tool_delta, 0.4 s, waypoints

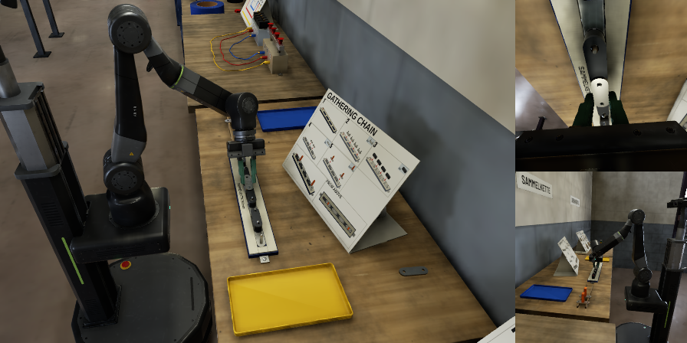R -26 736 922, 8 89 -45, 98 1 18, 23. Base. Camera 793, 0 61 79, 100 0 0

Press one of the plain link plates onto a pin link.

R500500500500500499514
